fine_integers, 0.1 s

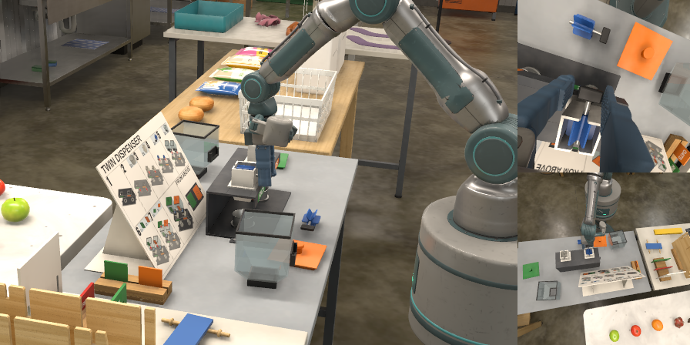R 587 -89 148, -10 1 -99, -19 98 3, 47. Base. Camera -29 1536 888, 34 -86 -38, -92 -38 4
58677,-8909,14802,2976,-30251,-289,4684,0,0,0

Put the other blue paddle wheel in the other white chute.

58763,-8866,15758,2978,-30249,-293,4683,-6,11,1
